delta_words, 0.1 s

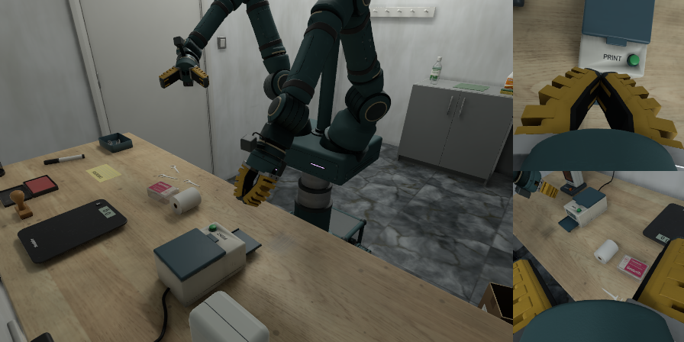R -220 196 950, 6 36 -93, -100 0 -7, 87. L -21 351 551, -45 81 -39, -67 -2 74, 0. Camera 511, 0 46 89, 100 0 0

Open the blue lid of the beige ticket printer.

R right 0 L left 12 down 11 away 3 ccw 1 tipright 2 open 1
